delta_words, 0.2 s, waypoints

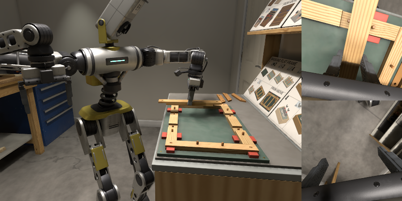R -319 188 598, 0 100 0, 80 0 60, 110. L 184 291 940, -14 99 2, 13 -1 99, 37. Base. Camera 1234, -1 29 96, 100 2 0

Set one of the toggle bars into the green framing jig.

R right 0 L left 3 up 1 near 13 tipaway 0 close 37 B500500500
